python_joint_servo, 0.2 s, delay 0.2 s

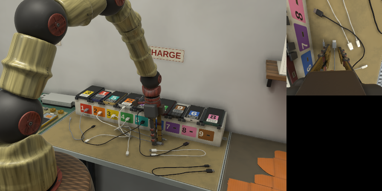R joints 21 27 40 80 -13 32 88, 578 -244 23, -1 -12 -99, -99 14 0, 28. Torso joints 268. Base. Camera -448 -409 682, 89 20 -40, 23 -97 3
arm.servo_j([0.366, 0.479, 0.693, 1.390, -0.224, 0.554, 1.537])
arm.gripper.move(0.028)
torso.move(0.268)
base.move(0.000, 0.000, 0.000)

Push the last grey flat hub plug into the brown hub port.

arm.servo_j([0.366, 0.481, 0.694, 1.390, -0.225, 0.555, 1.538])
arm.gripper.move(0.000)
